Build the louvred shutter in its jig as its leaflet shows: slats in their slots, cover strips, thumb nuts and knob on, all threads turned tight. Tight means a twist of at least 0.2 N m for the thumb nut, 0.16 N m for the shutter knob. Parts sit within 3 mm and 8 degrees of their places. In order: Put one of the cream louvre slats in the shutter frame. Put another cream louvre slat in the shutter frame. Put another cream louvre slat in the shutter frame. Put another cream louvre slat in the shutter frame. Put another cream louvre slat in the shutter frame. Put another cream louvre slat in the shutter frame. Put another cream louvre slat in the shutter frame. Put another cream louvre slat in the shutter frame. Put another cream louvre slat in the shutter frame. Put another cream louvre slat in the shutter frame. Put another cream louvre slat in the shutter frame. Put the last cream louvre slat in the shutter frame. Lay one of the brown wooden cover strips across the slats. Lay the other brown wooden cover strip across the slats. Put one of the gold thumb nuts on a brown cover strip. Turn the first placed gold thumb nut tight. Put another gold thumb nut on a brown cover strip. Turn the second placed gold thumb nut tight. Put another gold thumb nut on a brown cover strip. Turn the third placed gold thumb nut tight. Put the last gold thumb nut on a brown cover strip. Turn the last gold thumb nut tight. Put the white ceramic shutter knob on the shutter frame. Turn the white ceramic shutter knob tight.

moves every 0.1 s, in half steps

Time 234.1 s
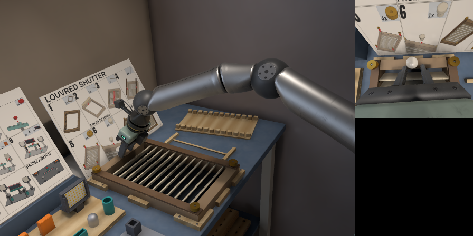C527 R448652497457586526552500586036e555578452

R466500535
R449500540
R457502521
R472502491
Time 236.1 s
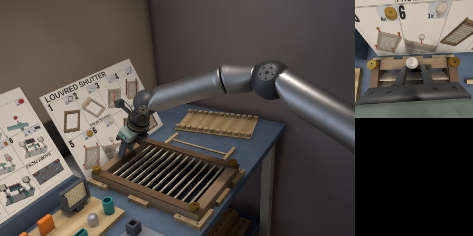C527 R447652497457587526552500586036e555579452

R466504511
R476506508500502500465
R493500500500500500500
hold
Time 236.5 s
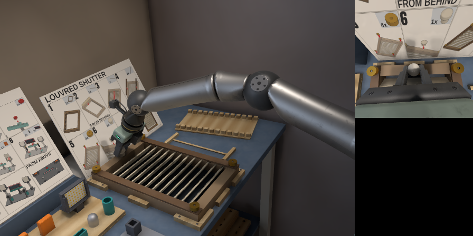C527 R443653498457587526552500586030e551585450

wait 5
R500496500
R500494500
hold
hold
R500496500500504500500
R499496502500516500500
R501496503502532501500
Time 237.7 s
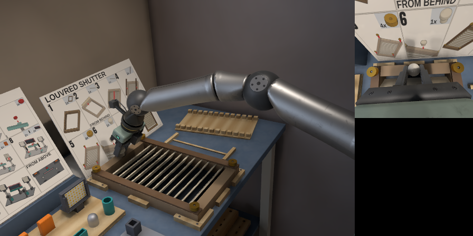C527 R443652498459587527555500584030e550585449

R502494501502542501500
R503494499500542500500
R501496498500542500500
R501496498500542500500
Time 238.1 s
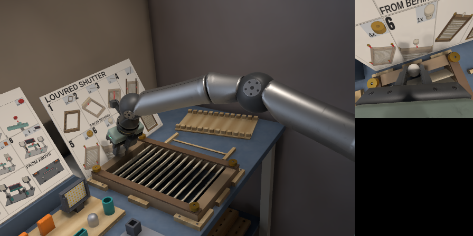C527 R443652499468587538576500565030e545584444

R501496498500528500500
hold
hold
hold
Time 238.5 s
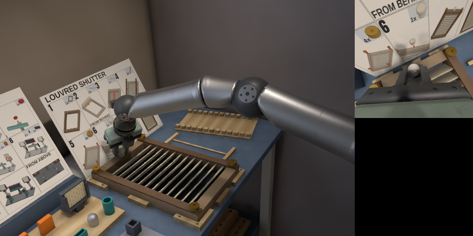C527 R443652498472587541582500557029e542585441

R500496500502504501514
hold
hold
hold
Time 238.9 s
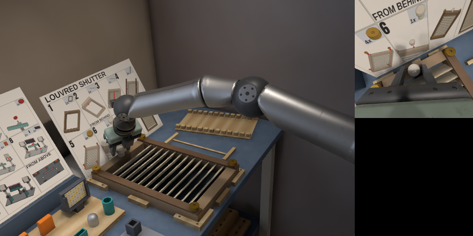C527 R443652499472586542583500556044e542584441

R501494498
R501476498
R508456496
R522442486e530444509
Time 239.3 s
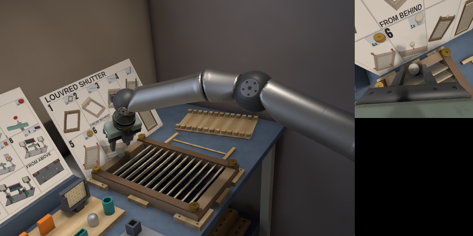C527 R444645497472586542583500555044e543581440

R541438475e548418511
R556446463498500499500
R562454458
R565458457
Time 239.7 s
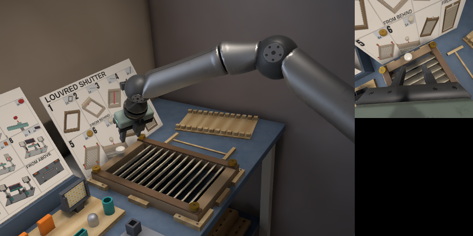C527 R457633489472586542583500556044e555561441

R563462461
R549470468
R532480478
R514492490
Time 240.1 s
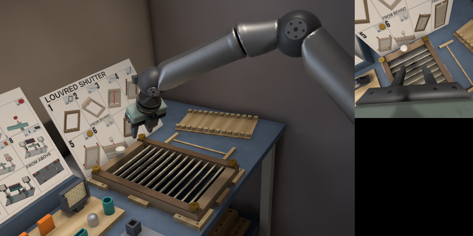C527 R466627483472586542583500556044e565548437

R504498498
hold
hold
hold
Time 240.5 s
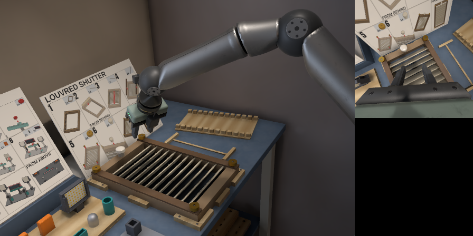C527 R466627483472587542583500556044e565547437

hold
hold
hold
hold
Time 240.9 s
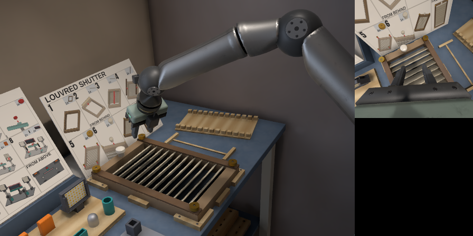C527 R466627483473587542583500556044e565547437

done
